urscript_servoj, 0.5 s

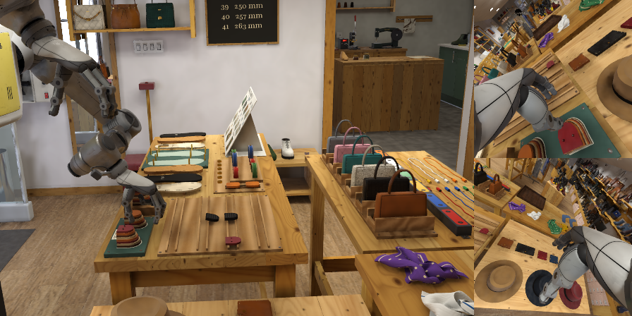R joints 59 69 -25 122 -111 99 -124, 528 -240 1337, 0 0 -100, 100 0 0, 104, tips 9 -10 133, 25 112 135, 7 113 135, -11 113 131. L joints 31 33 -77 119 0 -98 100, 483 92 952, 0 0 -100, -96 -26 0, 53, tips 13 -16 134, 26 -86 136, 7 -85 135, -11 -43 70. Torso joints 932. Base. Camera 1045 -1108 1521, -22 93 -29, 97 22 -3
servoj([1.0265, 1.2026, -0.4386, 2.1364, -1.9339, 1.7256, -2.1717]) # right
rq_move(0) # right
set_thumb([0.009, -0.010, 0.133]) # right
set_index([0.025, 0.112, 0.135]) # right
set_middle([0.007, 0.113, 0.135]) # right
set_ring([-0.011, 0.113, 0.131]) # right
servoj([0.5438, 0.5806, -1.3378, 2.0780, 0.0069, -1.7040, 1.7378]) # left
rq_move(124) # left
set_thumb([0.013, -0.016, 0.134]) # left
set_index([0.026, -0.086, 0.136]) # left
set_middle([0.007, -0.085, 0.135]) # left
set_ring([-0.011, -0.043, 0.070]) # left
set_torso([0.932])
set_base([0.000, 0.000, 0.0000])

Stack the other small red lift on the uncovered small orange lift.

servoj([1.0265, 1.2036, -0.4375, 2.1382, -1.9321, 1.7264, -2.1705]) # right
servoj([0.6662, 0.5811, -1.2588, 1.7823, 0.1504, -1.4451, 1.6530]) # left
rq_move(125) # left
set_thumb([0.013, -0.017, 0.134]) # left
set_index([0.025, -0.087, 0.136]) # left
set_ring([-0.011, -0.043, 0.071]) # left
set_base([0.000, 0.000, -0.0004])
